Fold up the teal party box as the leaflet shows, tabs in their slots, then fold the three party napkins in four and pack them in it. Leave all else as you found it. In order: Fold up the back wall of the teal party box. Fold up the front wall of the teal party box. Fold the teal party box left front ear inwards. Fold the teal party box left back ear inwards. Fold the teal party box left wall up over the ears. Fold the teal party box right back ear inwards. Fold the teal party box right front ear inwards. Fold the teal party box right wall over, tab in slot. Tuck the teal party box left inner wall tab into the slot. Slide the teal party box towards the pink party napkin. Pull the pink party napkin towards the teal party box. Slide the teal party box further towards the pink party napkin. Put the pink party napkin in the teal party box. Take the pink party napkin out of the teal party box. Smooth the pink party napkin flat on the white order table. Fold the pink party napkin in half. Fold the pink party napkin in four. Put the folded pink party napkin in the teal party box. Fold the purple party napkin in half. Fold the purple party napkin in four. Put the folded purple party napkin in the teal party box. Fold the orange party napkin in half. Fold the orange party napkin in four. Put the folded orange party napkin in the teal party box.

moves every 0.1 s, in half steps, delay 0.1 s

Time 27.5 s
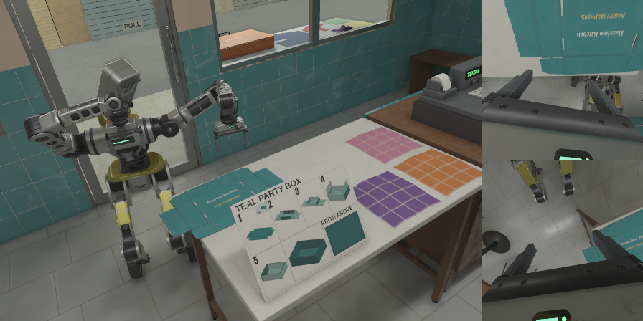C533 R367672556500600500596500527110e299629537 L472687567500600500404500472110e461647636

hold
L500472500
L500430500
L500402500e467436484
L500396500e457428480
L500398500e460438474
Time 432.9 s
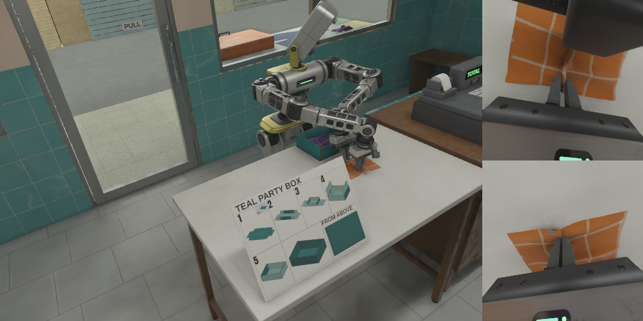C533 R604722560494599511411500454002e543657586 L595722577513596476411501454009e637653640

R500480500 L500480500
R500478500500498500500 L500478500
R500476500 L500476500e502480504
R500464500 L499464502
R500450500 L499450502
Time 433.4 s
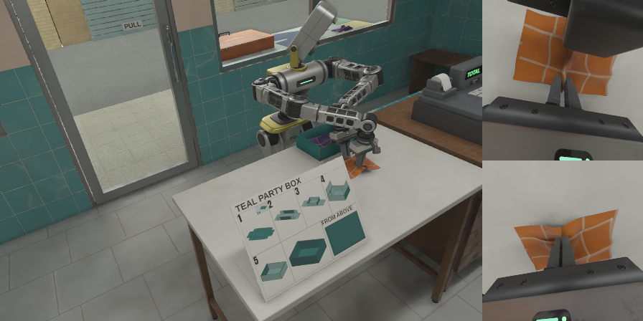C533 R604715560494599511411500454002e542654586 L595715577513596475411500454009e638649641

R500442503500498500500 L500444500502498501500
R502442501 L500442500
R502442501 L500442500500498500500
R500444503500498500500 L499442502
R499446507 L498446506500498500500e498464509
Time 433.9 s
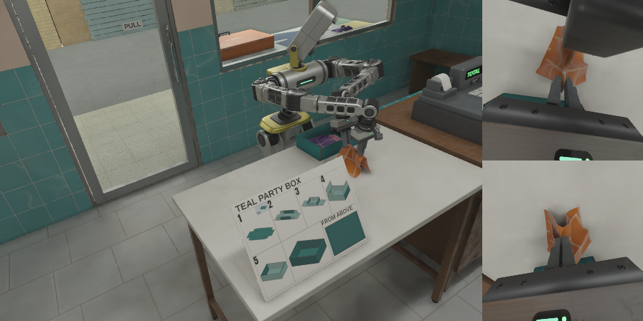C533 R604699561494599511412500452002e542646587 L595699577513596476412500453009e638642642

R497446510500496500500 L497448510500496500500e498466509
R499446512 L496446512
R499448512 L496446512500498500500
R497446513502496501500 L499448512500496500500
R497450513 L497452510
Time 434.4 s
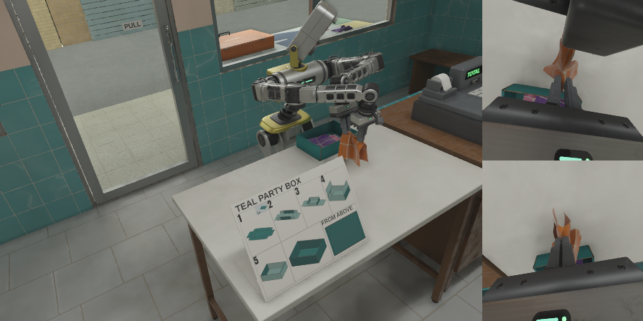C533 R603685564494599511413500450002e542639588 L594684580514596476413500450009e637634645

R498470509500498500500 L498470506
R499490502
L500500500
hold
hold
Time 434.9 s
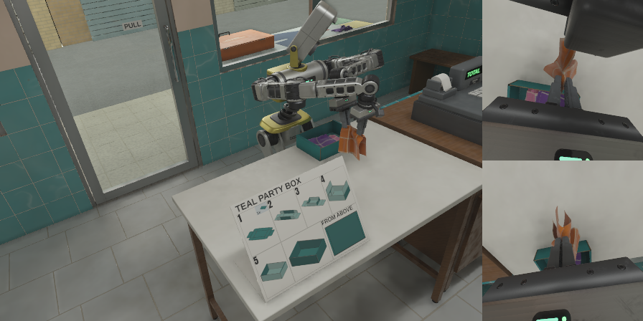C533 R603681565494599511414500449002e542637589 L594680581514596476413500450009e637632645

hold
hold
hold
hold
hold
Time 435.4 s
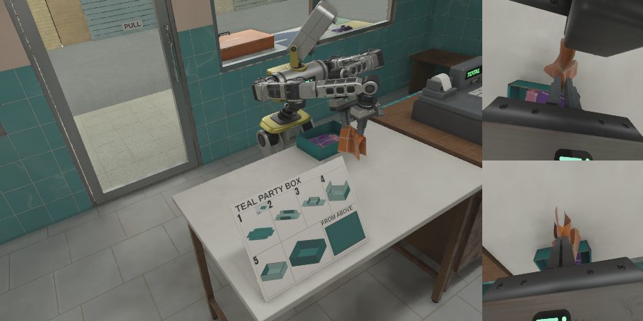C533 R603681565494599511414500449002e542637589 L594680581514596476413500450009e637632645

hold
hold
hold
hold
R500486526 L499486527
R499470550 L496472555
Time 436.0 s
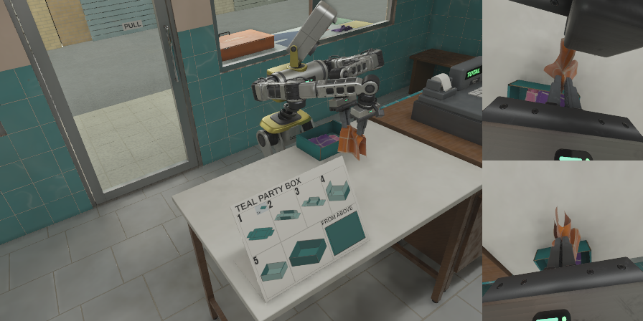C533 R603681565494599511414500449002e541636589 L594680581514596476414500450009e638631646

R498462562 L493464568e525468530
R496466560 L494466566
R490480558 L492478562503498500500
R488490561501500498500 L487492563504498498500
R486496560502500497500 L484498563502500497500
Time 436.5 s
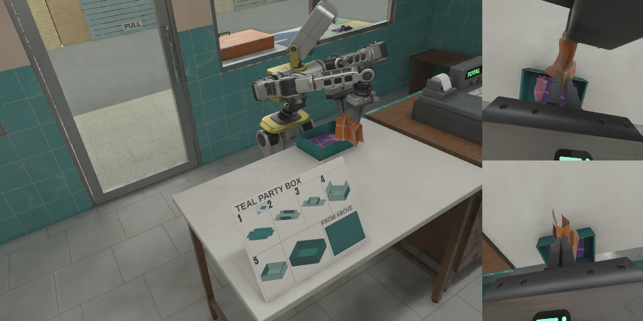C533 R602673581494599511414500449002e534631587 L592673599514596476414500449009e644625653

R485496562502500497500 L485498562502500497500
R485498562502500497500 L485498562502500497500
R486498560502500497500 L485498562502500497500
R486496560502500497500 L485496562504500498500e499480514
R486496560502500497500e484488501 L486498560504500498500
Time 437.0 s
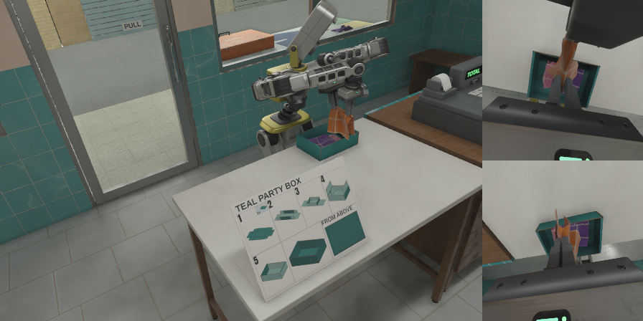C533 R598672598497599512414504449002e528629586 L588672616517596478414504449009e645621656

R485502559504500495500e484488501 L486502557504500495500
R486506555 L487506556504500495500
R487508553504500498500 L486508555504500495500
R489510550504500495500 L489510550502500497500
R497520533504500495500 L497520533504500495500
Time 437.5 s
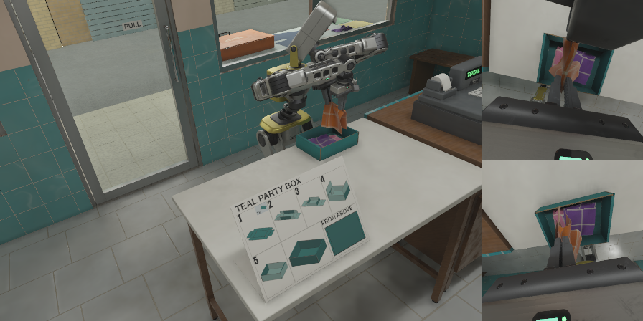C533 R594673614500599515414507449002e525627586 L585673631521596480414508450009e643617658

R506530515505500494500 L503530515504500495500
R511536506505500494500 L509536505505500496500
R512534504505500494500 L511534506504500495500
R520528510503500492500 L519528512503500492500
R526524515503500492500 L528524516505500491500
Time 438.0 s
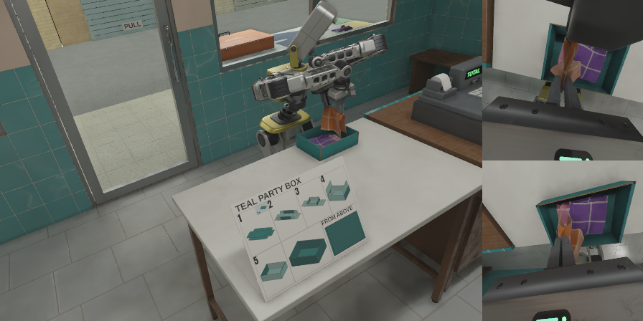C533 R596681618506598519415514450002e525632584 L586681635525595483415514450009e643620656

R529520518503500492500 L532520517506500492500
R529518518505500491500 L529518518506500492500
R523518513505500491500 L522518514505500494500
R515516509505500494500 L515518509503500492500
R512516507504500495500 L512516507502500494500
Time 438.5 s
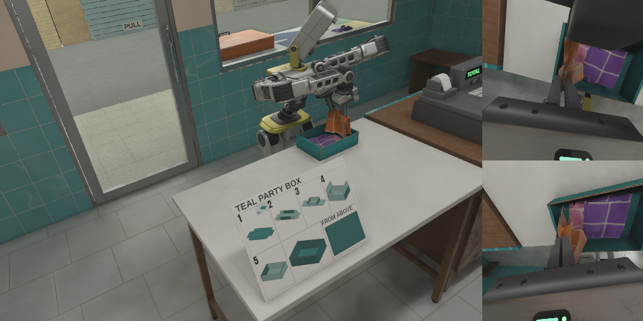C533 R603687622513597522416522451002e529636584 L594687639532594487416522451009e646621656

R511516506502500494500 L508516506504500495500
R500514500 L500512500
R489510494501500498500 L489508494
R485506491 L486508492
R485506491 L485508491
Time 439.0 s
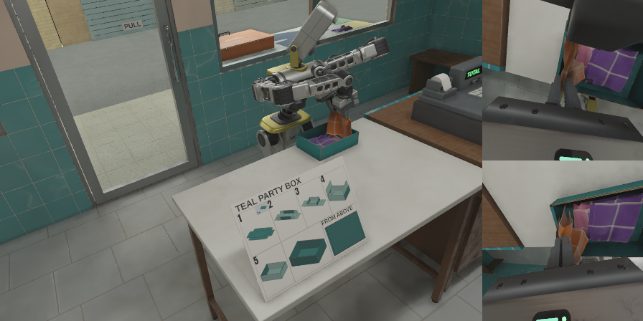C533 R603690622516596524417526451002e527638583 L594690639535593489416526451009e644623654

R481506488 L480504490
R478504486 L477504487
R475504486 L475504486
R475504486 L477504487
R475506486 L475504486
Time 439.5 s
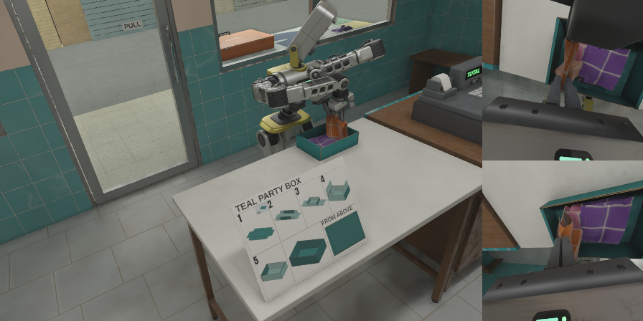C533 R598692619516596524417526451002e521639581 L588691636535593489417526451009e638623650

R477508484499500502500 L475508486499500502500
R477508484 L477510484
R480508487499500502500 L480508487499500502500
R486506492 L486504492499500502500
hold
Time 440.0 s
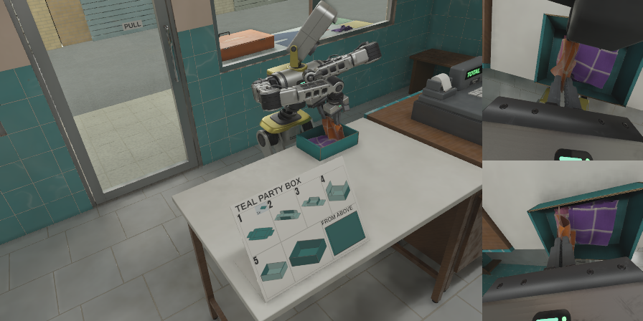C533 R592694615515596523416525451002e515641580 L582693632534593488416525451009e633624647

hold
hold
hold
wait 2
L500498500
hold
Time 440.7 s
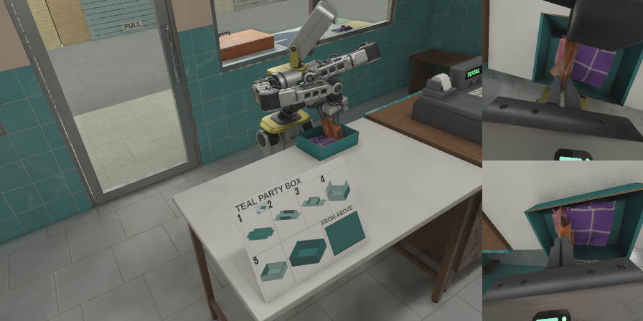C533 R592694615515596523416525451002e515641580 L582693632534593488416524451009e633624647

hold
hold
R489504494 L489504494
R480508487 L479508488
R473510482 L473510486
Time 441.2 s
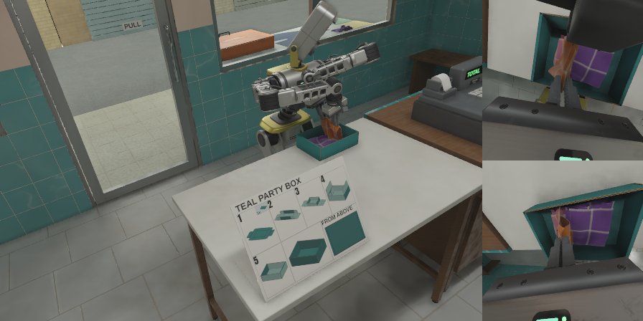C533 R589694614515596523417525451002e512641580 L580694631534593488416524451009e630625645

R474510485 L474510485
R475514486499500502500 L475514486499500502500
R475518486 L475518486
R477520484500500503500 L477520487499500502500
R478520486499500504500 L477522487499500502500
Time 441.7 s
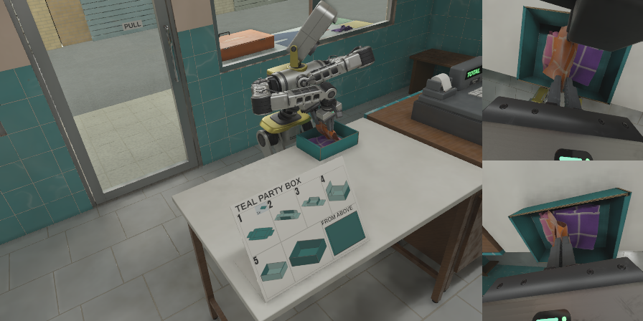C533 R583699610514596523416524451002e505644579 L573698627533593488416523451009e624628642

R481524488 L480524487498500503500
R481528488 L481528488
R481530488499500502500 L482530491
R483530489 L482530491499500502500
R486530492498500503500e494502501 L486530492498500503500
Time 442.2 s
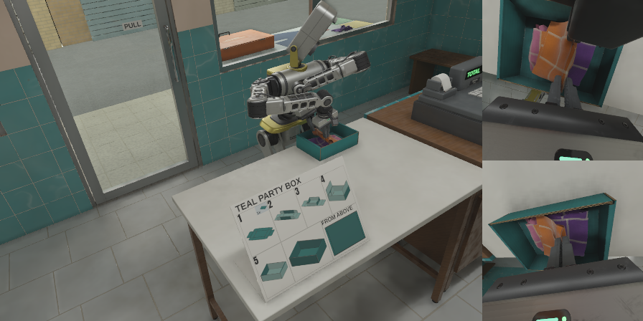C533 R578706607512597522416521451002e501648579 L568706624532594487416522450009e618632639

R488530493496500505500e496504499 L488530493498500506500
R489528494e500508500 L489528494498500506500
R489528494498500503500 L489526494
R494516495 L492518497499500502500
R498506499 L498506499
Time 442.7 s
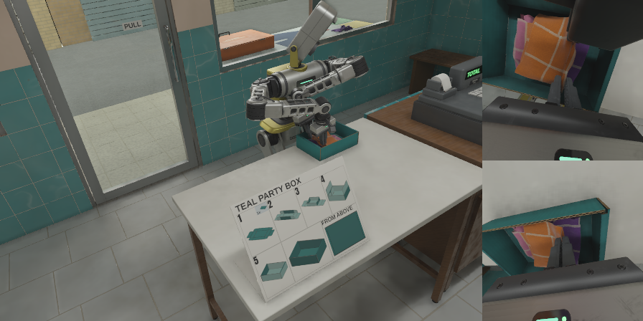C533 R575713605509598520415518450002e500649579 L565713622529595485415518450009e617636637

hold
hold
R498506499500500500510 L498506499500500500505
R497510498500500500524 L497510498500500500518
R497508498 L497508498e493498499
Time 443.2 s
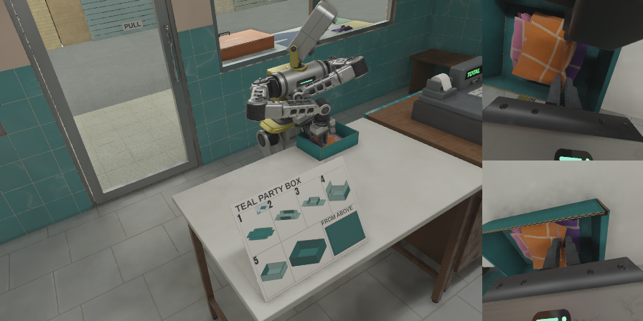C533 R574714605509598520415517450026e500650579 L565714622528595485415517450027e616637637

R497504498 L496504499
R494500498499500502500 L496500499499500502500
R492496497498500503500 L494496495496500505500
R491488493495500506500 L491488493495500509500
R489478491494500511503 L488478493494500511503
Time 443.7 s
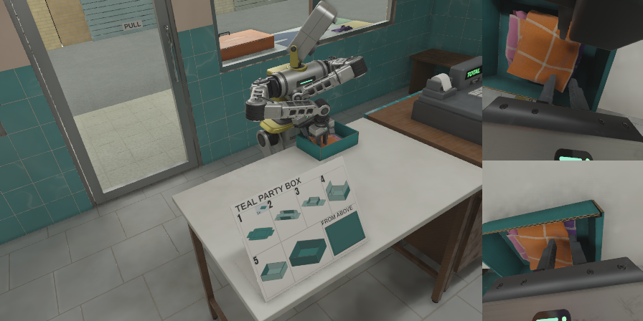C533 R573714604506598518415514450026e500649579 L563713621525595483415514450027e617636637

R491458495494500511500 L491458495494500508500
R497440498495500509500 L497440498494500508500
R506438502497500508500 L506438502497500508500
R516444505496500505504 L515446504498500506503
R518448506496500505500 L519450505498500503500
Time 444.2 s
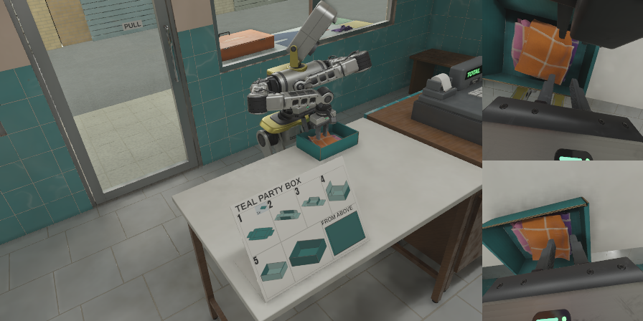C533 R573700603499599513414506450033e504641580 L563699621518596479414505449033e623630641

R519448507499500504508 L521448506498500503509
R530450510499500504500 L530448510498500503500
R540450513498500503508 L540450513498500503508
R546448515496500505500 L545450517498500503500
R542452515 L541452516499500504500e547478537
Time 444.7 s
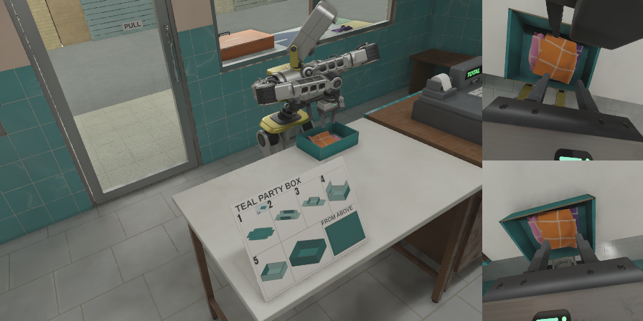C533 R582686606495599511414501449049e515633582 L572685624515596476414501449050e635624648

R525470510499500502500 L525470510
hold
hold
hold
R473490486497492498509 L526488512501506498509
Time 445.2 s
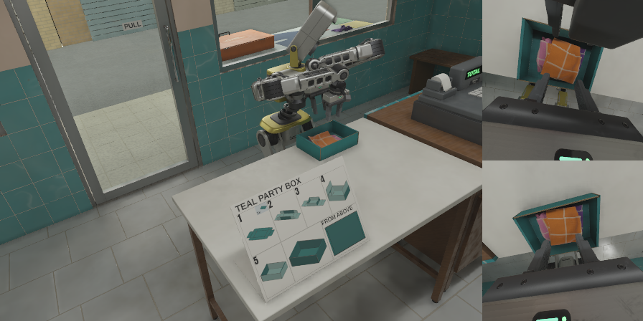C533 R585682608494599511414500449049e519631583 L575681625514596476414500449050e639622651

R446478471494486495519 L549478525502512497518
R436474465491484493500e422490500 L557474531502516497500
R436476465491486493509 L557474531502516497509
R434474467491486495500 L558472530505514496500
R433474469491484495506 L560474531505516496509
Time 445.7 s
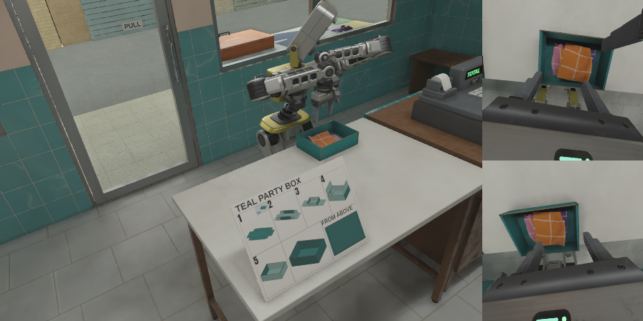C533 R569675599499600503421500438077e499630584 L590675633513596477408503461077e653623662

R431480472491478495500 L569480535504522495500
R426488478490474497507 L578486540503528492508
R426490481488474499500 L581490542506532492500
R425490483490472497507 L581490542506534492508
R425490483490472497500 L581490542505534491500
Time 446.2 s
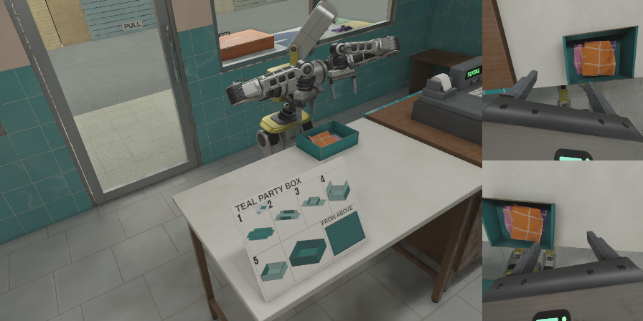C533 R549671593503600493438497422097e478635588 L611671643512597477401509487102e670631682

R425490483488474499506 L581490542505534491508
R426490481488474499500 L582490541505532491500
R426490481491472498507 L576490539505530491500
R425490483491472498500 L547492524505520494500
R429492483488474499500 L517496508
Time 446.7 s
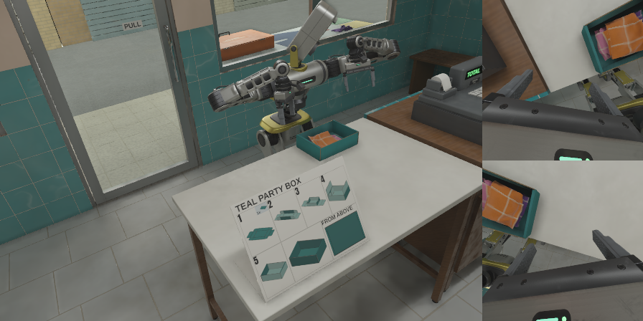C533 R529669589509598485460490409110e458645599 L630668653513597477402516514110e678641704

R456496489493484499500
hold
hold
hold
hold
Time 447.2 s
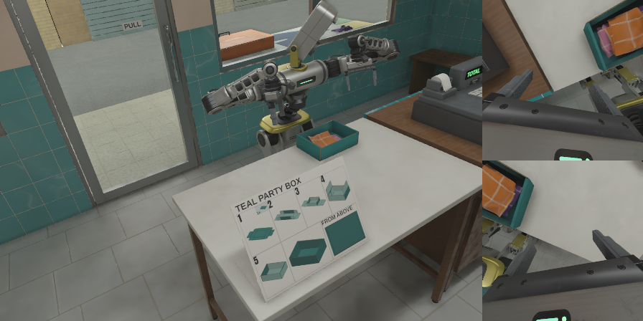C533 R523668587510598482466487407110e454648603 L630668653513597478403517515110e678641704

R500500500
hold
hold
hold
hold
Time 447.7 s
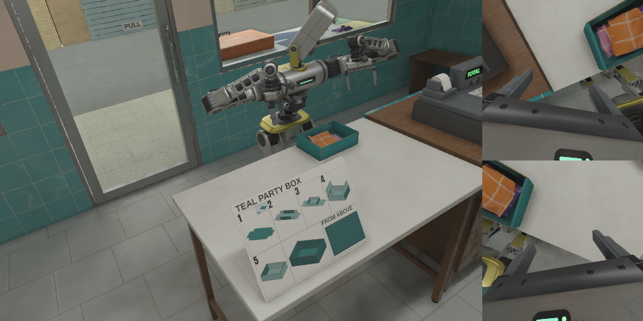C533 R523668587510598482466487407110e454648603 L630668653513597478402517515110e678641704

hold
hold
hold
hold
hold
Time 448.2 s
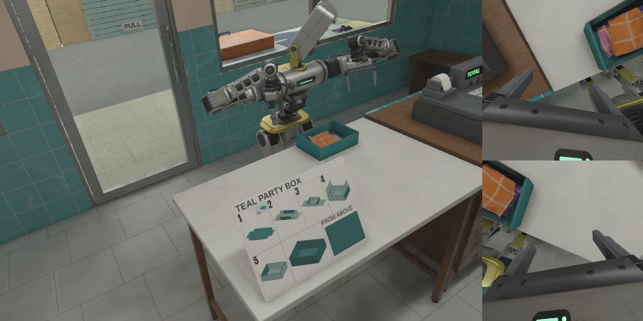C533 R523668587510598482466487407110e454648603 L630668653513597478402517515110e678641704

done
